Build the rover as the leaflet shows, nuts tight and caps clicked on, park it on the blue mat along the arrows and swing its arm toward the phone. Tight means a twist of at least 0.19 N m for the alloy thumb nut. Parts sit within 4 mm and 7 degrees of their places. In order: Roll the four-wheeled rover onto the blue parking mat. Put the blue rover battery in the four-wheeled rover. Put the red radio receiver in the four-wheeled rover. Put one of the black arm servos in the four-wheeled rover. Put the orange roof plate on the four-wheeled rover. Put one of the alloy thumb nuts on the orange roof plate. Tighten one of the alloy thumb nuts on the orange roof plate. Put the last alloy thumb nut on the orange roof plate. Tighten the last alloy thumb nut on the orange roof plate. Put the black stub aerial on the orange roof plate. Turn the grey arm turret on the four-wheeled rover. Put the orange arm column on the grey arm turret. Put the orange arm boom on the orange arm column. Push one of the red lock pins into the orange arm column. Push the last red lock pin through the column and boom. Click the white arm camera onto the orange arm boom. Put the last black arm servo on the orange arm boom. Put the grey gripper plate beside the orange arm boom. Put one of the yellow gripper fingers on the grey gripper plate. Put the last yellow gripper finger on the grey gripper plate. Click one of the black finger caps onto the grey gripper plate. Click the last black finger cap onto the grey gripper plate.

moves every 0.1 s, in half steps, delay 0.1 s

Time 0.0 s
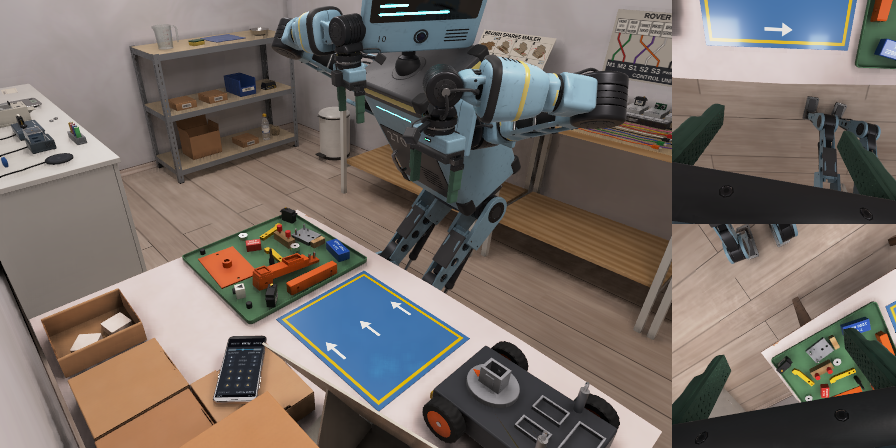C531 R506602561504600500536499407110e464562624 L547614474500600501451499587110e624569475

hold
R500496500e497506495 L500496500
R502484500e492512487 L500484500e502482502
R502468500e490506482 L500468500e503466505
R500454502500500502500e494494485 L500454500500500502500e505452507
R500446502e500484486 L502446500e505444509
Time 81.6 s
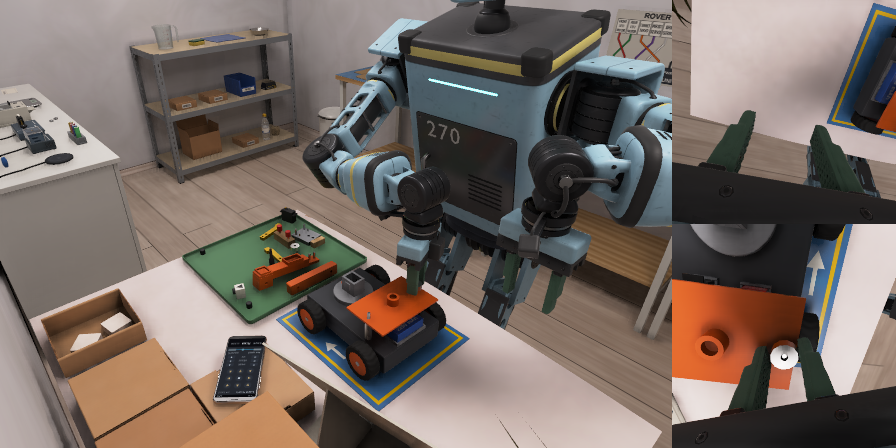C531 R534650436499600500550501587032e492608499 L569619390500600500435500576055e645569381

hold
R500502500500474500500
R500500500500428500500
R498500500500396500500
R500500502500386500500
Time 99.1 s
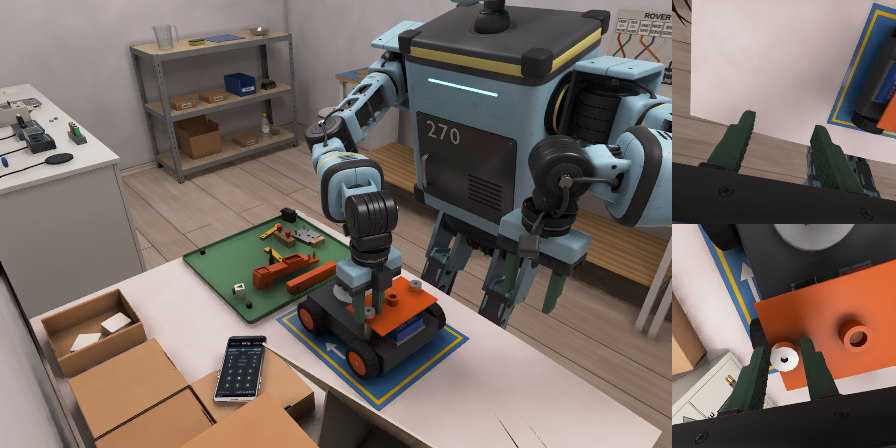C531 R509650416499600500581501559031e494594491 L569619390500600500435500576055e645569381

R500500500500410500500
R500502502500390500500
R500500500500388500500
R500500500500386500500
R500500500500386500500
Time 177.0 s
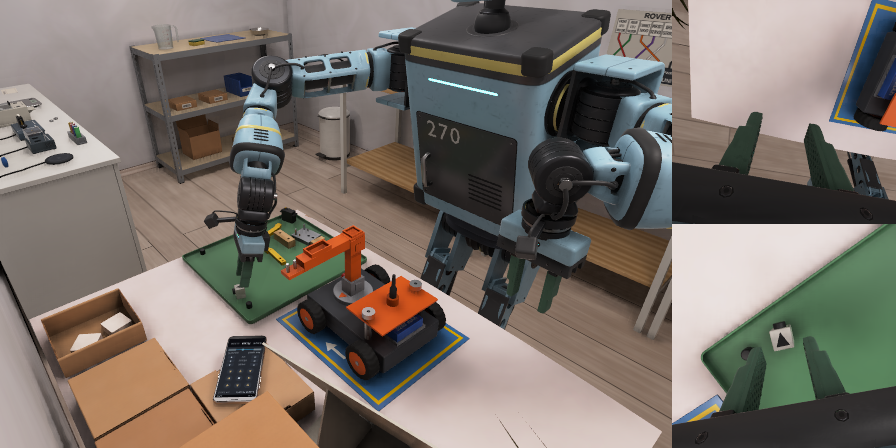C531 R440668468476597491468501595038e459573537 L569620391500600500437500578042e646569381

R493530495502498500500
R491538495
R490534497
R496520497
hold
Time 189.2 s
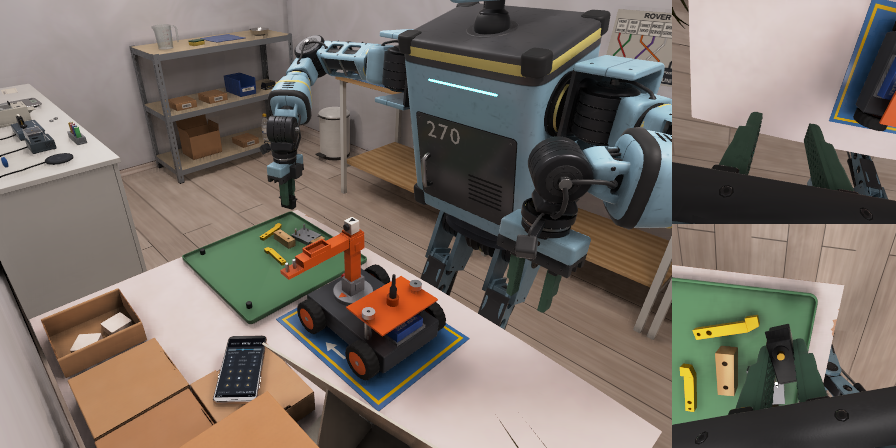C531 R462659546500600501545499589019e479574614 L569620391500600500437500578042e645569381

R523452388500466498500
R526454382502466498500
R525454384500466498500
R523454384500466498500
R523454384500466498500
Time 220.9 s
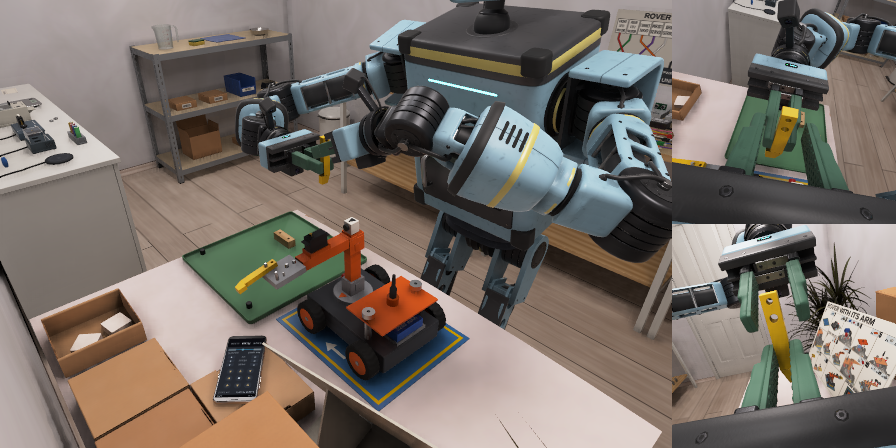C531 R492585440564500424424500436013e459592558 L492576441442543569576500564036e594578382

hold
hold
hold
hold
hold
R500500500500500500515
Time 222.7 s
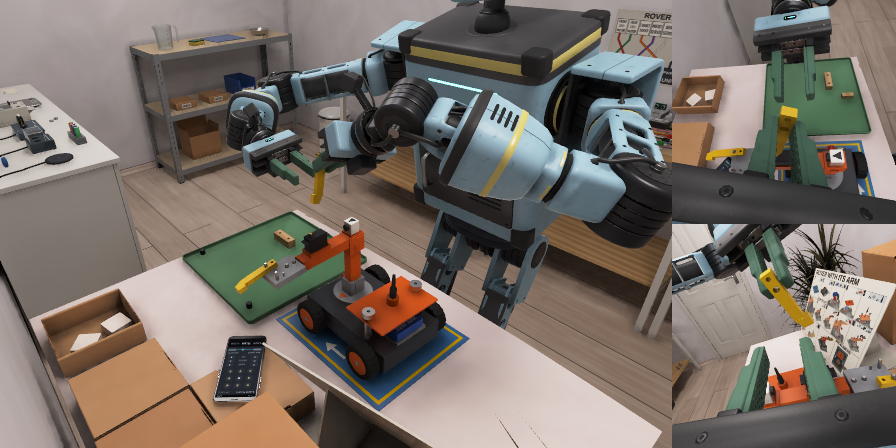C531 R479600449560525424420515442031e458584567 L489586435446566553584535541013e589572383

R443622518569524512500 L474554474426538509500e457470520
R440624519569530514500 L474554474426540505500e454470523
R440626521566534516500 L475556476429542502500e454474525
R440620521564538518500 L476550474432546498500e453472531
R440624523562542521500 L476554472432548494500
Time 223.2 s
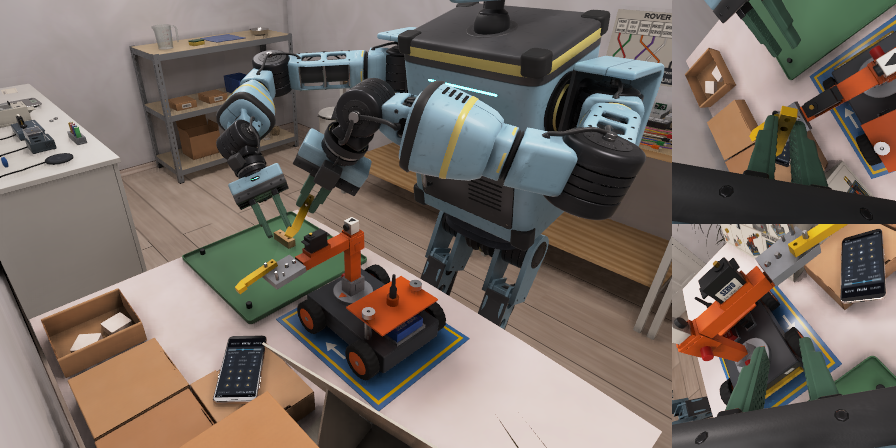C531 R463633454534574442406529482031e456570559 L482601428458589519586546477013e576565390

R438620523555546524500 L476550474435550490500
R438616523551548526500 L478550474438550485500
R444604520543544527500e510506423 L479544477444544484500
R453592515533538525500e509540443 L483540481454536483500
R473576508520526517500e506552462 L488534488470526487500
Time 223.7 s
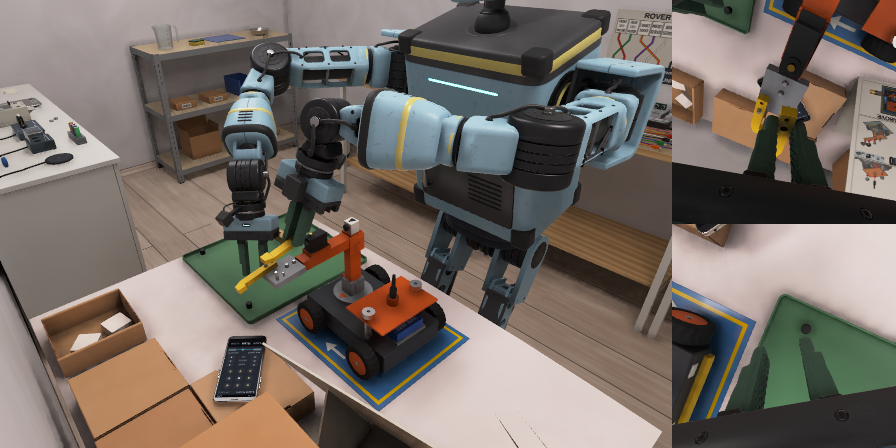C531 R448660459499595470403507525031e458566542 L476612422470594487570513430013e565562399

R488554498509512509500e506542473 L493526495483514493500
R497526495504504503500 L498514498492506497500
R501508496
hold
hold
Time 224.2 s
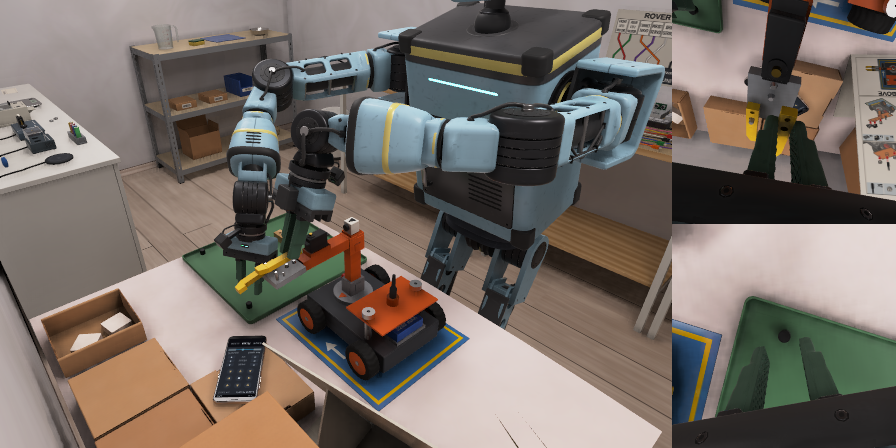C531 R445670459491597477406499534031e459575536 L475617421473594478563500422013e561562403

hold
hold
L486500488
L471500476
L467504475
L473508478
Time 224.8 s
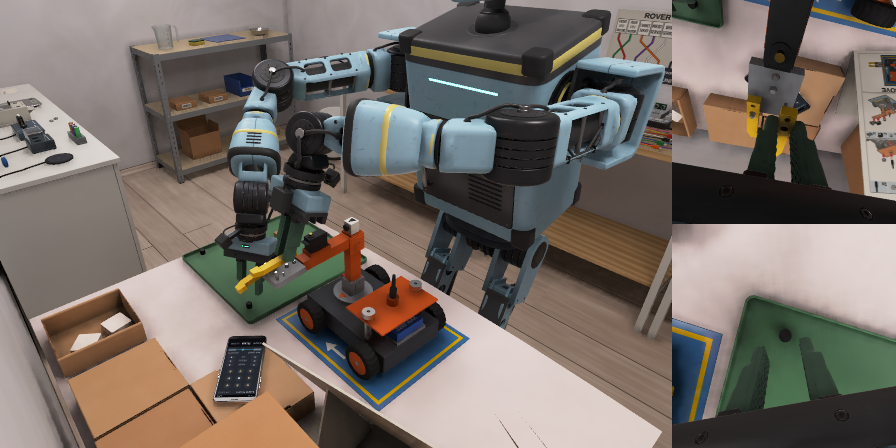C531 R446670459491597477406499534031e459575536 L471617418473594479563500423013e558563405

L486512488
L497512495
L500510502
hold
hold
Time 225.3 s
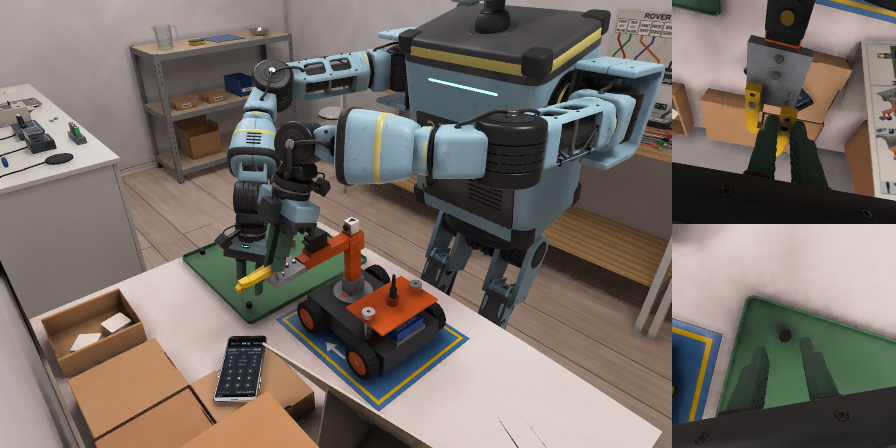C531 R446670459491597477406499534031e459575536 L468620416473594479563500422013e557565406

hold
L500500500502498500500
L500502500502498498500
L500506500
L500510500
L502512500
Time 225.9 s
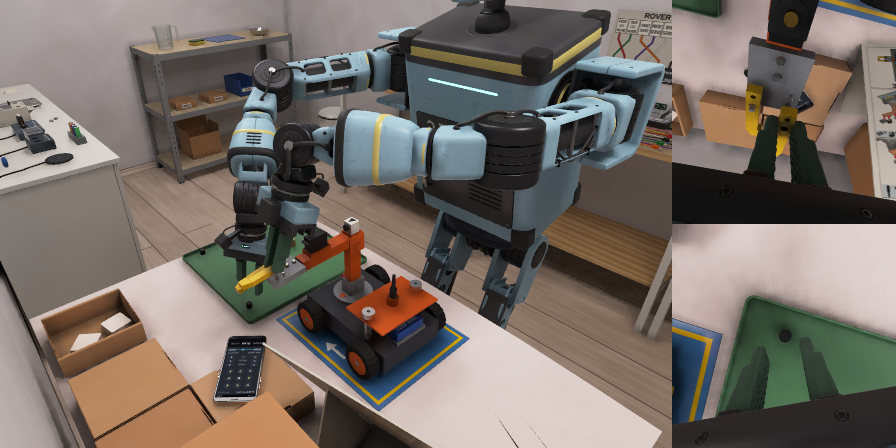C531 R446670459491597477406499534031e459575536 L468621416474594479564501423013e557566407

L502512500
hold
L500502500
hold
hold
L502506500
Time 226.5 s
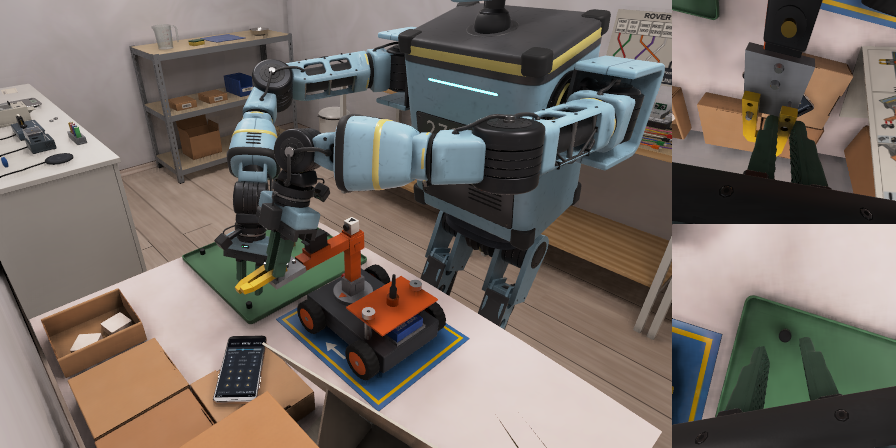C531 R445670459491597477406499534031e459575536 L468623416474594479564501423013e557567406

L502512500
L502514502
L502512502
L500508502
hold
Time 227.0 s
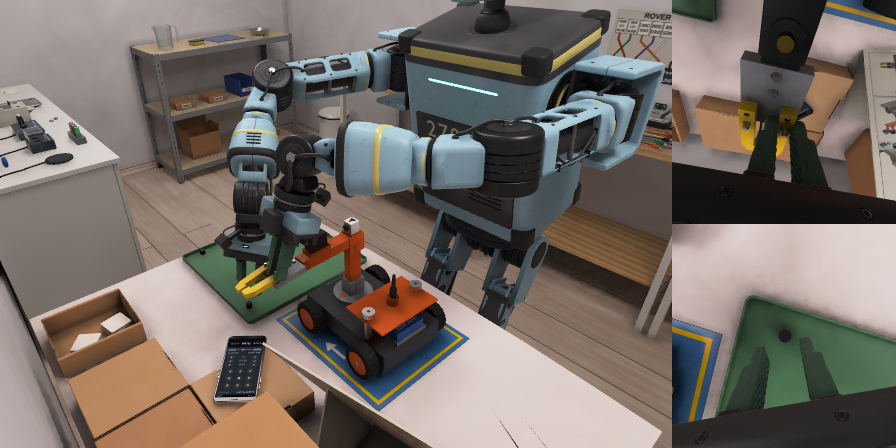C531 R445670459491597477406499534031e459575536 L469626416474594479564501423013e557568406

hold
hold
hold
L500500500500500500510
hold
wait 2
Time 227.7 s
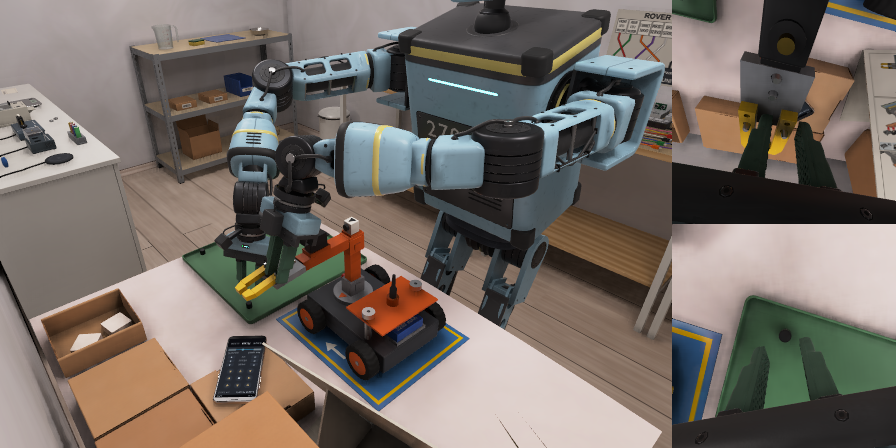C531 R446670459491597477406499534031e459575536 L469626416474594479564501423023e557568406

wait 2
R497514495 L508482503e505482495
R493530491 L518466505
R493538491 L536466499502500498500
R495534491500500500469 L558478490505500495500
R499520494 L584488478505500493500
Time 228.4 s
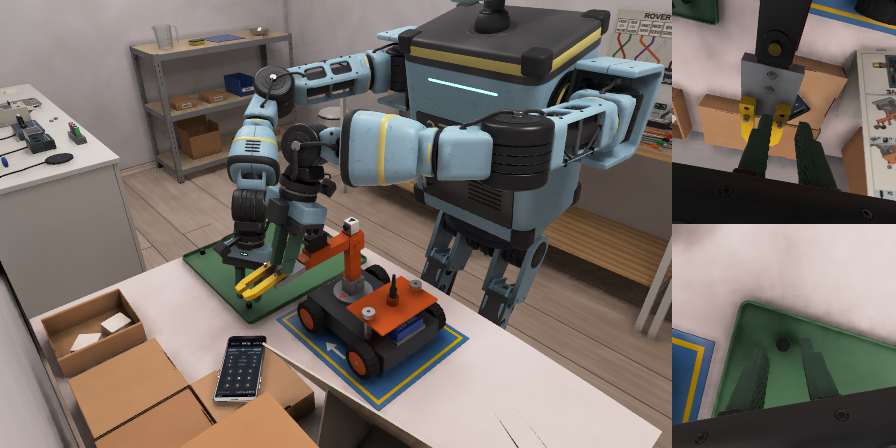C531 R444676458491597477406499534030e460580533 L475620417475595480564501423023e563564401

R501506496 L603496471507500491500
L614502466507500491500e589492434
L618504465508500489500e594492441
L620504465508500489500e599496448
L618500467508500489500
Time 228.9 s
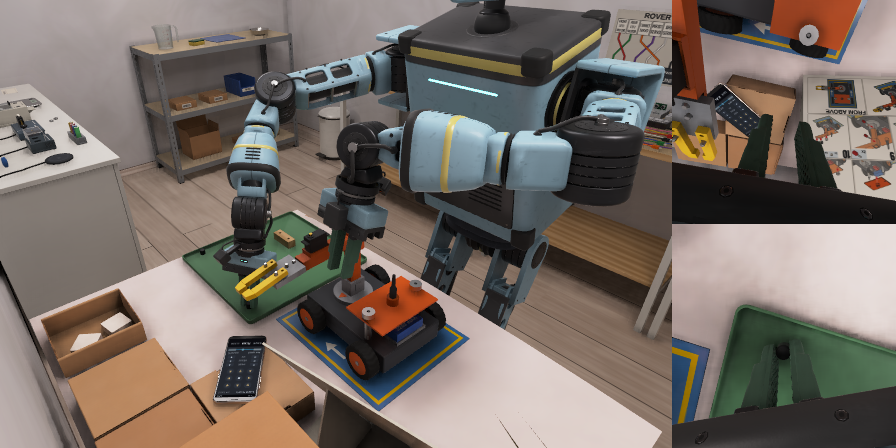C531 R444677457491597477406499534013e461581532 L503619409482597486564501423023e587562385

L620502467508500489500
L620504465510500489500
L620502465510500489500
L620502465508500489500
L620502465508500489500e612500494
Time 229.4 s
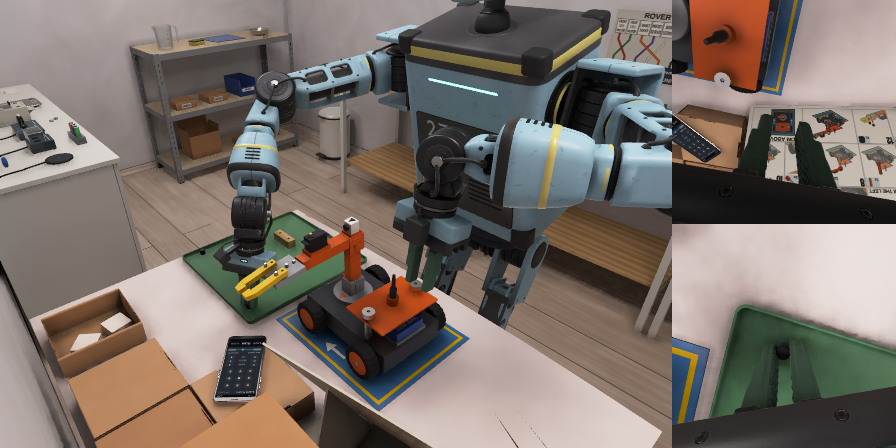C531 R444677457491597477406499534013e461581532 L532620401489599492564501423023e611563378

L618502465508500489500
L610502468508500489500
L597502472505500491500
L574502479505500493500
L548500487
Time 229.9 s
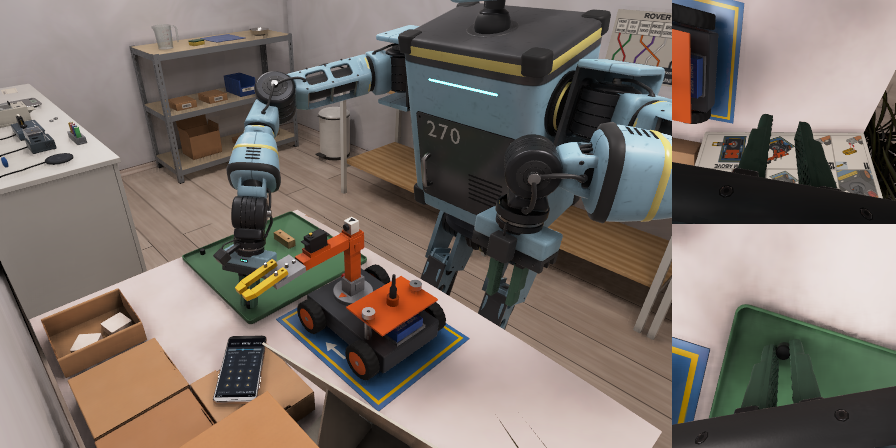C531 R444677457491597477406499534013e461581532 L562620392497600498563500423023e639565379

L523500493503500496500
L507500497
hold
hold
R500480500
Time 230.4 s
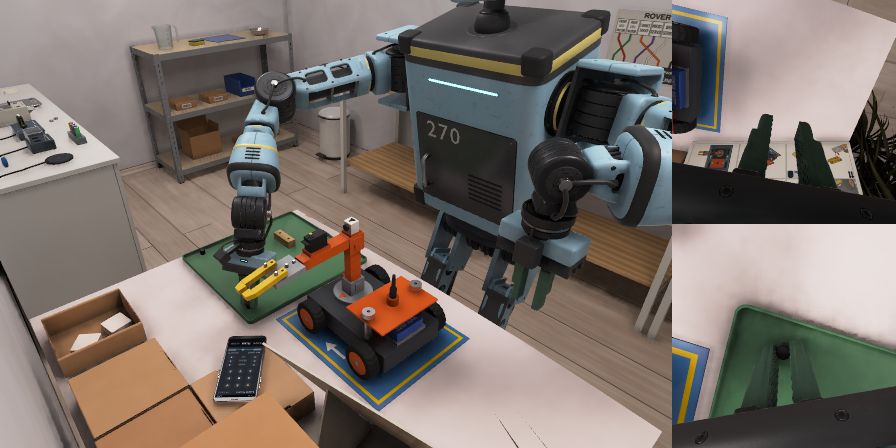C531 R444677457491597477406499534013e461581532 L569620390500600501563501423023e645566381

R500456500500502500500
R498432500500506498500
R502418498503512496500
R511402479505518497500
R520396459507522497500e510436471
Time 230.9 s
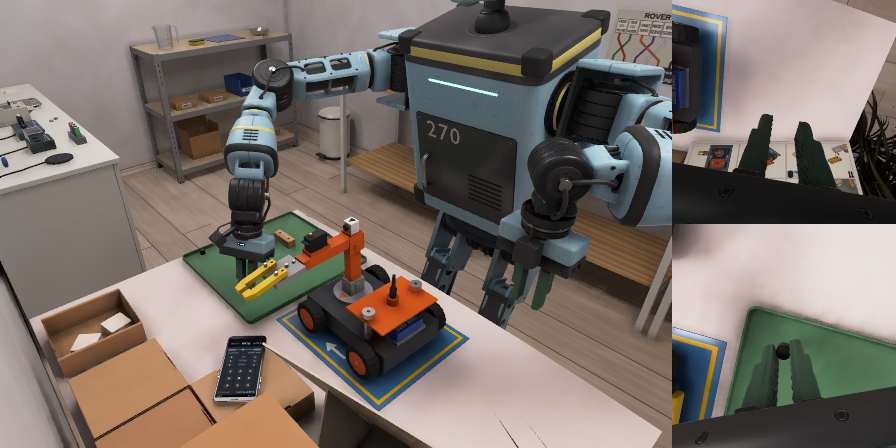C531 R444661457491597478408500540013e459570535 L568620391500600500563500423023e645566381

R529398442507524495500
R534402432505524495500
R535404428505524497500
R535406428504524499500
R537406429504522499500
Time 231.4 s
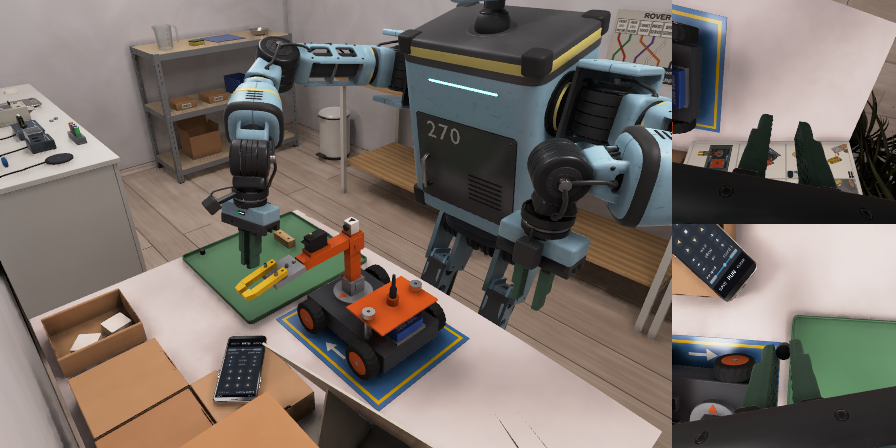C531 R453634440490598485420501559013e466556520 L569620390500600500563500423023e645566381

R535410428505522497500
R532422436505522497500
R526440447502518498500
R517470464502514500500
R509498479502512500500
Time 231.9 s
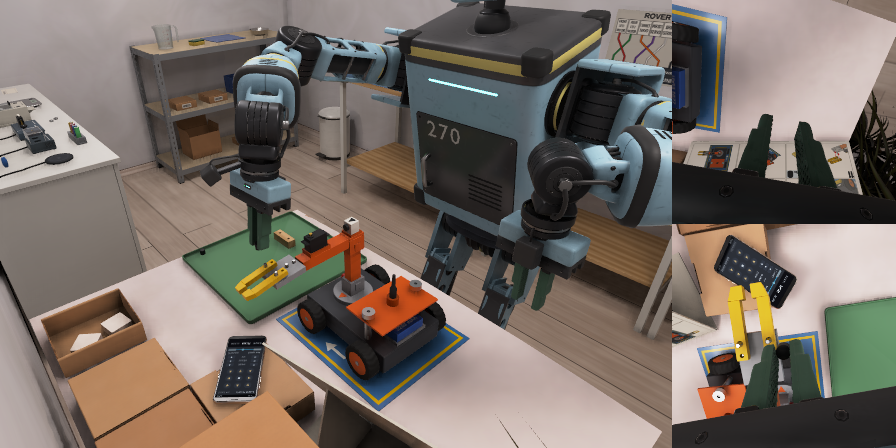C531 R461615425490599490431501573013e476551506 L569620390500600500563500423023e645566381

R503522492502508500500
R502534498500504500500
R502530500
R500520502
hold
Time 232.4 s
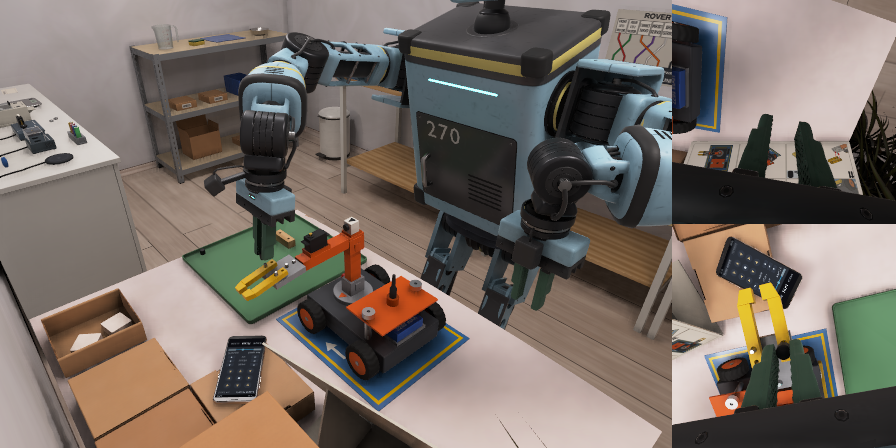C531 R463619422489599492436500577013e479555502 L568620390500600500563500423023e645566381

hold
hold
R500502498
R503504496
R503506496
R500504498
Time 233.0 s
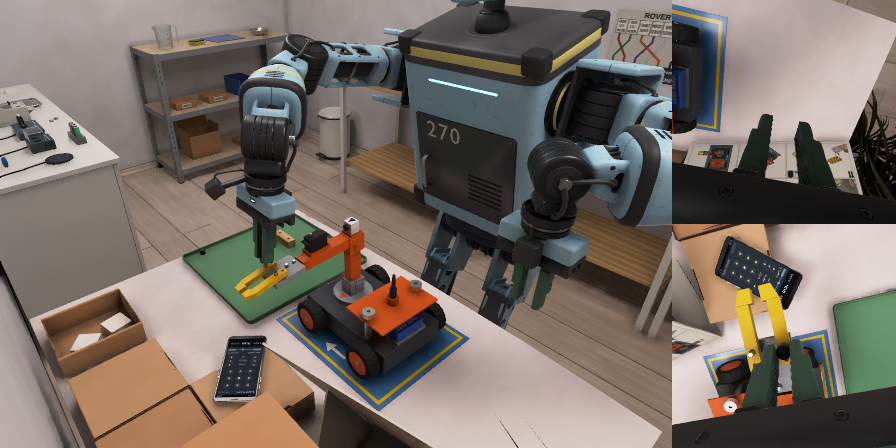C531 R463621422490599492436500577013e479555502 L569620390500600500563500423023e645566381

R500508500
R502512502
R502514502
R500512502
hold
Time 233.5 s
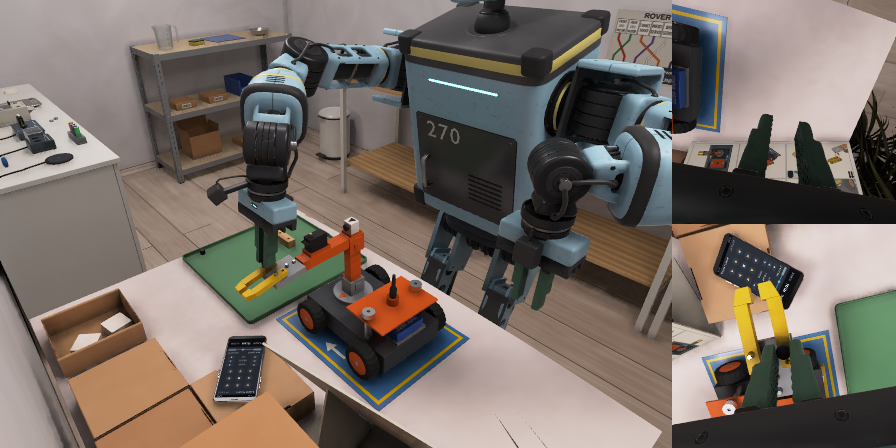C531 R463623422490599492436500577013e479556502 L569620391500600500563500423023e645566381

hold
R500502500502500500500
hold
hold
R502508500
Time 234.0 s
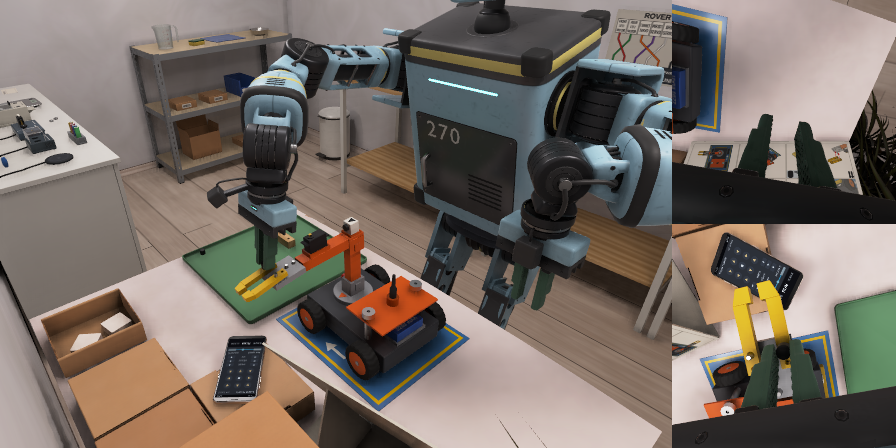C531 R463624422489599492436499577013e479557501 L569620390500600500563500423023e645566381

R502514500
R504518503500500500500
R504520503
R506518503
hold
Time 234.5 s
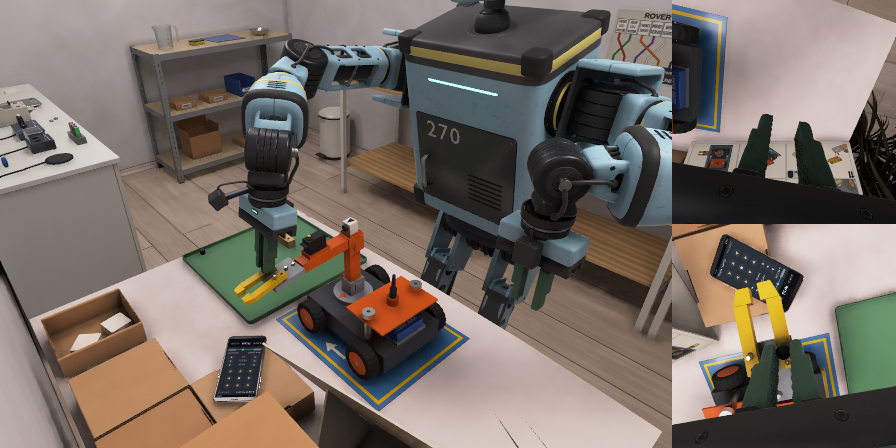C531 R462626422488599491437499577013e479558501 L569620390500600500563500423023e645566381

R508514503
R508512503
R508502503
R506492503
R504486501
R502484500
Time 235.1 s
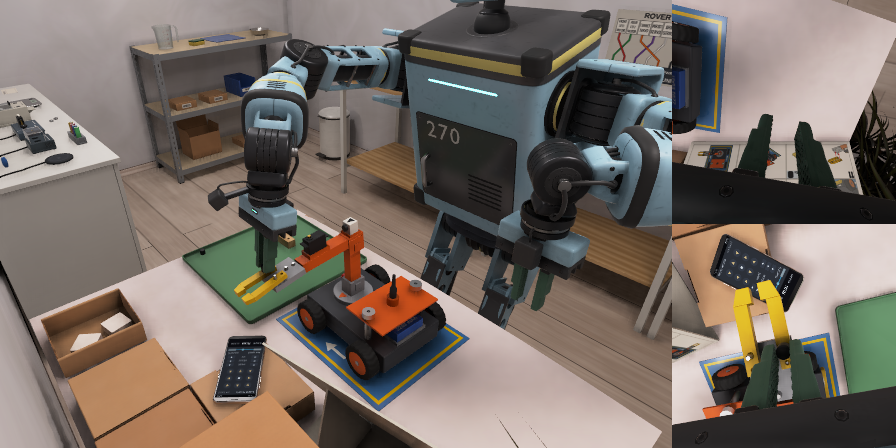C531 R463625422489599492437499577013e479557501 L568620390500600501563500423023e645566381

R500486500
hold
hold
hold
R500502500
R500508500500500500510
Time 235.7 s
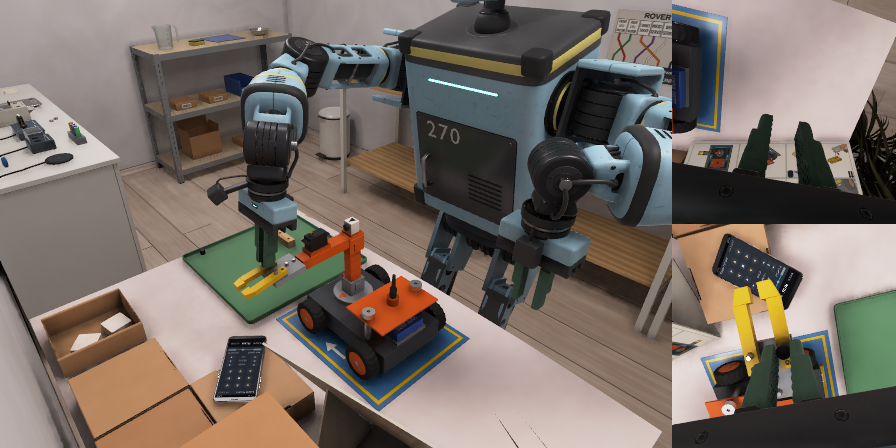C531 R463623422489599492436499577013e479556501 L569620391500600500563500423023e645566381

hold
hold
hold
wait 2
R502482502500502500500
R501466508500504500500e499472508
